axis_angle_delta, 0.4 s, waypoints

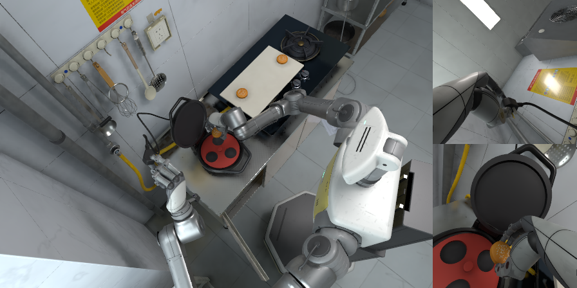R 628 -193 712, -1 0 -100, 97 -23 0, 48, tips 13 18 134, 26 81 135, 6 82 135, -11 45 64. L 617 189 1225, 90 -29 33, 42 32 -85, 3, tips 18 -43 131, 17 -76 134, 7 -49 68, -11 -46 60. Base. Camera 268 370 1953, 24 -36 -90, -93 -36 -11

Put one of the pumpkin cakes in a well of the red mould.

right position: 0.2 8.3 -5.0; rotation: -0.08 0.11 -0.99 0.5; gripper: 3.3; thumb: 0.0 0.5 -0.1; index: -0.1 -0.2 0.0; middle: 0.0 -0.2 0.0; ring: 0.0 -0.1 0.0
left position: 0.0 0.1 0.0; rotation: -0.55 -0.77 -0.32 0.2; gripper: 0.0; thumb: -0.1 -3.5 -2.0; index: 1.1 6.0 -3.9; middle: 0.0 0.1 0.0; ring: 0.0 0.0 0.0
base: 0.0 0.0 0.0
